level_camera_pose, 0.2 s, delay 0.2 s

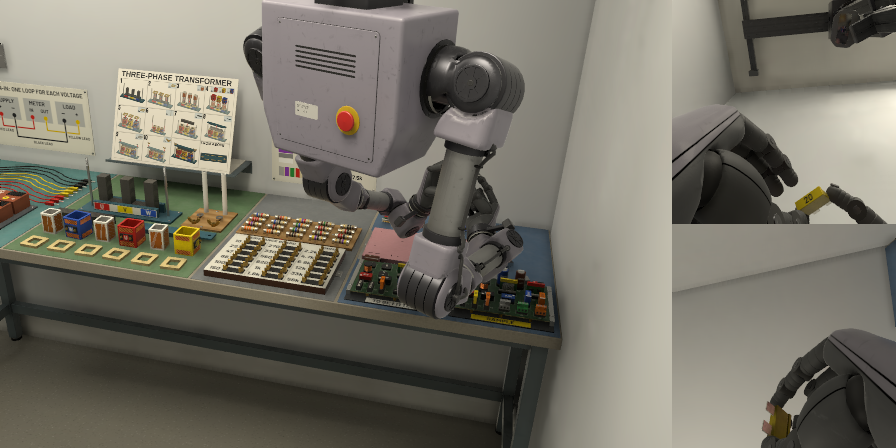R 339 539 1426, -40 -70 59, 61 28 74, 12, tips 14 28 124, 22 65 126, 5 45 63, -12 43 56, -28 40 51. L 316 551 1463, 68 -34 -65, 14 93 -34, 21, tips 15 -29 124, 22 -64 126, 5 -65 125, -11 -40 66, -27 -37 60. Base. Camera 844, 1 42 91, 100 -3 0
R585635607460430559561528574012t500500500i500500500m500500500r500500500l500500500 L579638616568466435514593466021t500500500i500500500m500500500r500500500l500500500 B500500500

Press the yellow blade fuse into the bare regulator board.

R585635606460430559561528574000t502512497i499488496 L582634610567464435516592465020
